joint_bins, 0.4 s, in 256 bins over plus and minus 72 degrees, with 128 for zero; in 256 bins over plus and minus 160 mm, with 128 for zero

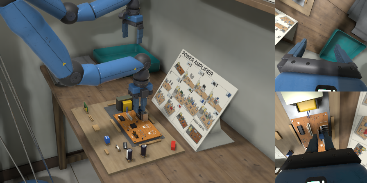R joints -9 24 67 0 -91 99, 571 -137 75, 0 -1 -100, 100 1 0, 24. L joints -3 47 63 0 -110 20, 680 188 276, 0 0 -100, -29 96 0, 94. Torso joints 784. Base. Camera -13 -1243 870, 40 77 -49, 90 -44 4

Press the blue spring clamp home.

128 128 129 128 127 128 80 128 128 128 128 128 128 255 128 128 128 128
